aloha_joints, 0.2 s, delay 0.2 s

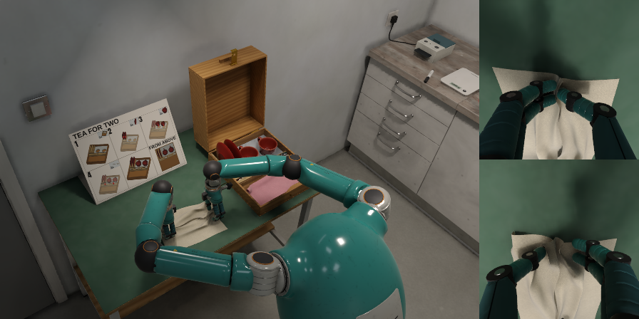R joints 111 13 -67 59 80 -94 -111, 526 119 18, -2 0 -100, -100 0 2, 37, tips 0 -28 145, 12 26 146, -12 27 146. L joints 97 77 -73 94 -87 82 33, 540 315 14, -2 0 -100, 99 -12 -2, 0, tips 0 5 141, 12 -11 144, -12 -10 144. Torso joints 380. Base. Camera -436 742 1446, 57 -43 -70, -57 -82 5
[1.699, 1.346, -1.278, 1.640, -1.511, 1.437, 0.572, 0.00, 0.000, 0.005, 0.141, 0.012, -0.011, 0.144, -0.012, -0.010, 0.144, 1.935, 0.221, -1.162, 1.038, 1.391, -1.635, -1.935, 0.30, 0.000, -0.028, 0.145, 0.012, 0.026, 0.146, -0.012, 0.027, 0.146, 0.380, 0.000, 0.000, 0.000]

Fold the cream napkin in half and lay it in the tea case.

[1.691, 1.339, -1.282, 1.629, -1.519, 1.423, 0.566, 0.00, 0.000, -0.011, 0.132, 0.012, 0.006, 0.137, -0.012, 0.006, 0.138, 1.925, 0.214, -1.168, 1.026, 1.383, -1.625, -1.943, 0.30, 0.000, -0.028, 0.146, 0.012, 0.027, 0.146, -0.012, 0.027, 0.146, 0.380, 0.000, 0.000, 0.000]
